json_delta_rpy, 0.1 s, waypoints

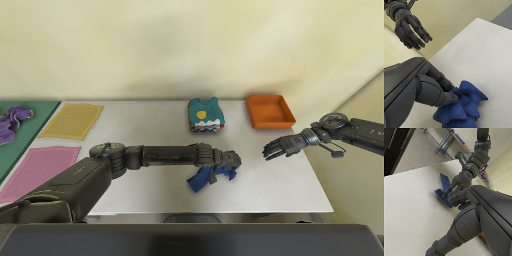R 364 -343 892, -3 17 -98, -17 97 17, 81, tips 13 -11 103, 18 89 104, 3 90 105, -10 90 102, -24 88 86. L 344 -178 825, 4 -25 -97, -17 95 -25, 2, tips 12 -31 106, 16 -46 107, 3 -45 107, -11 -38 102, -23 -40 92. Base. Head 0 54. Camera 126 -2 1423, 58 0 -81, 0 -100 0

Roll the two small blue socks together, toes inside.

{"right": {"position": {"x": -0.1, "y": -0.7, "z": -0.8}, "rotation": {"roll": -0.1, "pitch": -0.1, "yaw": 0.5}, "thumb": {"thumb_x": 0.1, "thumb_y": 0.6, "thumb_z": -0.1}, "index": {"index_x": -0.1, "index_y": -0.1, "index_z": 0.1}, "middle": {"middle_x": 0.1, "middle_y": -0.7, "middle_z": -0.3}, "ring": {"ring_x": -0.1, "ring_y": 0.2, "ring_z": -0.1}, "little": {"little_x": 0.3, "little_y": -0.4, "little_z": 0.7}}, "left": {"position": {"x": 0.2, "y": 15.7, "z": 4.5}, "rotation": {"roll": -11.6, "pitch": -2.0, "yaw": 0.2}, "grip": 0.00, "thumb": {"thumb_x": 3.0, "thumb_y": -24.2, "thumb_z": -9.7}, "index": {"index_x": 0.4, "index_y": 13.9, "index_z": -5.3}, "middle": {"middle_x": 0.0, "middle_y": 8.5, "middle_z": -4.5}, "ring": {"ring_x": 0.2, "ring_y": -0.4, "ring_z": -0.2}, "little": {"little_x": 0.1, "little_y": -1.1, "little_z": -0.1}}, "base": {"forward": -0.1, "left": 0.2, "turn_left": 0.0}, "head": {"pan": 0.2, "tilt": -0.3}}
